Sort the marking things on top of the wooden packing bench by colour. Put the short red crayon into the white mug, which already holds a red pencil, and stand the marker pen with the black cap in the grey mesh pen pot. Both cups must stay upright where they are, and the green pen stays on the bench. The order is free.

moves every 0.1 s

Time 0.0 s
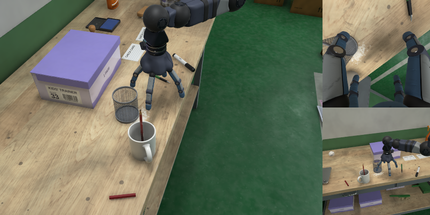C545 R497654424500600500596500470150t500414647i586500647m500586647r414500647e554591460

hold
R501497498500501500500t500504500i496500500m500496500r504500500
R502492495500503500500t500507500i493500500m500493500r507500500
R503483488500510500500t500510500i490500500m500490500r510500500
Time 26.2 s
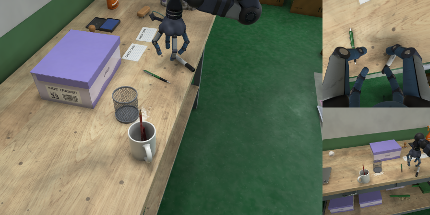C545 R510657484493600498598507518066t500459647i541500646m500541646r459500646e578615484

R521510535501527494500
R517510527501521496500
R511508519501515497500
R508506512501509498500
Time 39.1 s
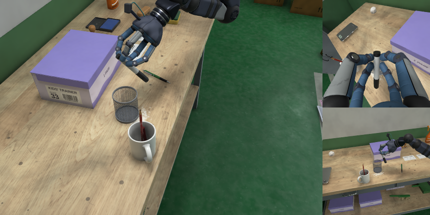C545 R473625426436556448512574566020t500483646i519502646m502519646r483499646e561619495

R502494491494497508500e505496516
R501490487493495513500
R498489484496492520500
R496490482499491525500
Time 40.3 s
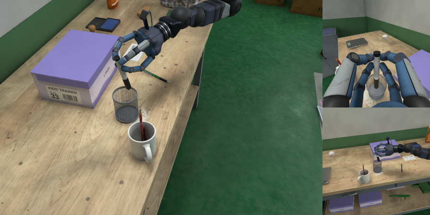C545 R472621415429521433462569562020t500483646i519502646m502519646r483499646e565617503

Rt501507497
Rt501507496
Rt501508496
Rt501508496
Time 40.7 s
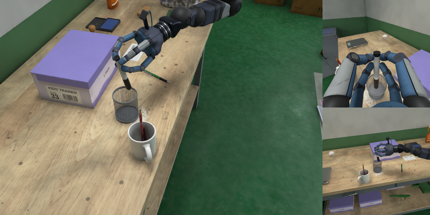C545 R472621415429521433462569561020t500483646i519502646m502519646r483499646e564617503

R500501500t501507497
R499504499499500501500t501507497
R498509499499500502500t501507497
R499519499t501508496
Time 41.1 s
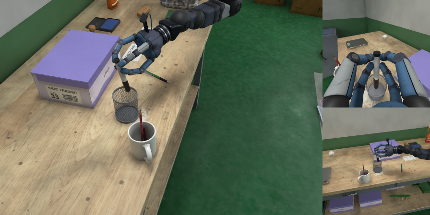C545 R471624415429519432461569561020t500483646i519502646m502519646r483499646e565617503

R500528500t501508496
R500532500t501507496
R500531500t501507496
R500527500t501507497
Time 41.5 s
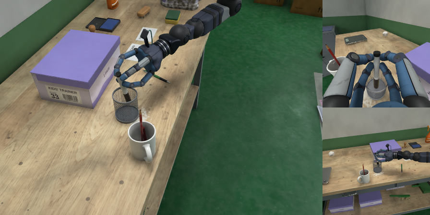C545 R471637414429519432461569561020t500483646i519502646m502519646r483499646e564617503

R500521500t501507497
R500514500t501507497
R500509500t501506498i493494497m494492497r507503497
Rt500502499i498498499m498497499r502502499
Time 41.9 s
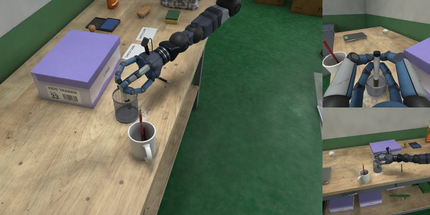C545 R471642414429519432461569561020t500483646i520502646m502519646r483498646e564617502

Rt500499500i501500500m500501500r499500500
hold
R500500500t500499500i501499500m499501500r499501500
Rt500499500i501499500m499501500r499501500
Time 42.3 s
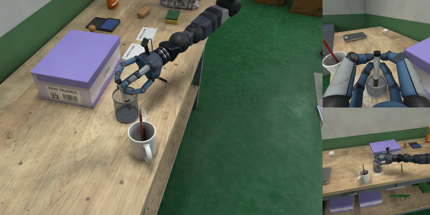C545 R471642414429519432461569561024t500481646i521503646m503521646r482498646e564617502

Rt500497500i503499500m499503500r497501500
Rt500495500i504499500m499505500r495501500
hold
Ri502499500m499502500r496501500
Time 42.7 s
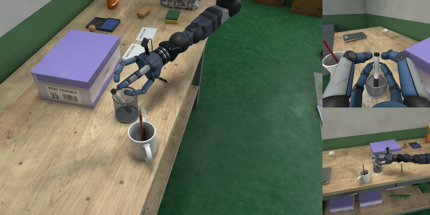C545 R471642414429519432461569561033t500476646i525502646m502525646r477499646e564617502

Rt500498500
Ri500498500m499500500
Rr498500500
Ri500499501r499500501
hold
R500499500t500497500i503500500m499503500r497500500
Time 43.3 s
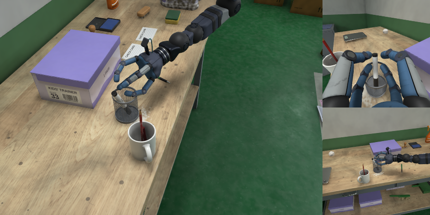C545 R471642414429519432461569561034t500475646i525500647m501525646r475500647e564617502

R503495503t500494500i506500500m499506500r494500500
R507489506t500491500i509500500m500509500r491500500
R514479513t500489500i511500500m500511500r489500500
R520469519499500501500t500489500i512500500m500512500r488500500
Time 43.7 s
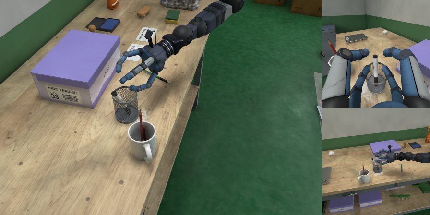C545 R476635418429519432461569561055t500464646i535500647m500535646r465500646e567616506

R527464526498500502500t500489500i512500500m500512500r488500500
R531462529498500502500t500493500i508500500e527476535
R528466527e526476530
R521472521500500500500e528479514
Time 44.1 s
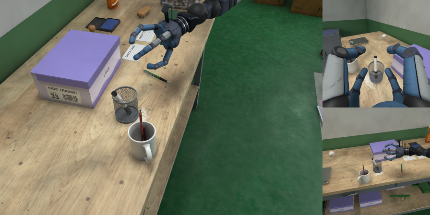C545 R486622429429517432460570560073t500455646i544500647m500544646r456500647e579607518

R514480512501500499500e522486504
R508488507501500499500
R503494503
R501498501500500500500
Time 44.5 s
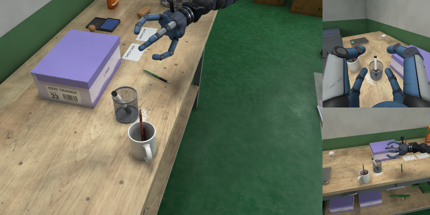C545 R490616433429519433461569561074t500455646i545500647m500545646r455500647e584602520

hold
hold
hold
hold
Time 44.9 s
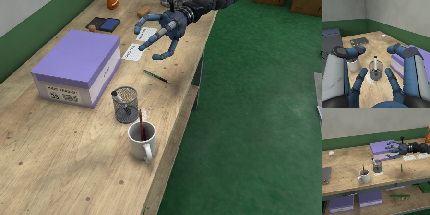C545 R490616433429519433461569561074t500455646i545500647m500545646r455500647e585602520

hold
hold
hold
hold
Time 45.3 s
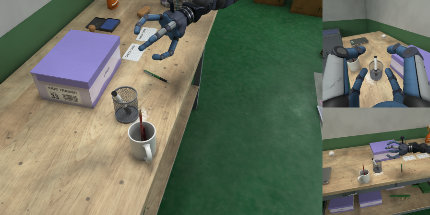C545 R490616433429519433461569561074t500455646i545500647m500545646r455500647e585602520

done
